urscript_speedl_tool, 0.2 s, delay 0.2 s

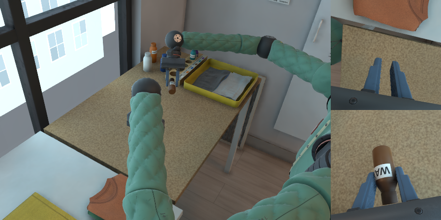R 79 787 1202, -1 78 -63, -100 0 1, 33. L -23 709 713, 0 100 0, -85 0 52, 16. Base. Camera 1661, 4 62 79, 100 -6 0

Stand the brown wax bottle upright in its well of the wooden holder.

speedl(in_tool([-0.060, -0.015, -0.062, -0.03, -0.40, 0.03]), a=5) # right
rq_move(189) # right
speedl(in_tool([0.000, 0.000, 0.000, 0.00, 0.00, 0.00]), a=5) # left
rq_move(217) # left
set_base([0.000, 0.000, 0.00])
